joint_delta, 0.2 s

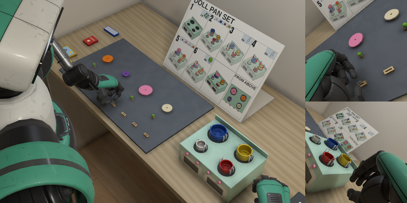R joints 23 22 -1 83 84 -74 -70, 538 -172 137, 21 46 -86, 36 79 50, 12, tips 15 33 124, 21 60 125, 4 61 125, -12 61 122, -28 63 109. L joints -2 97 -54 130 -9 -50 121, 298 387 29, 6 1 -100, -91 -41 -6, 5, tips 17 -32 106, 18 -61 108, 6 -43 74, -10 -40 66, -21 -39 59. Torso joints 292. Base. Camera 99 -584 1029, 24 66 -71, 94 -34 0

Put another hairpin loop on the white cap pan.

Rt500500500i500500500m500500500r500500500l500501500 L499477502478498505488501m500500500r500499500l500500500
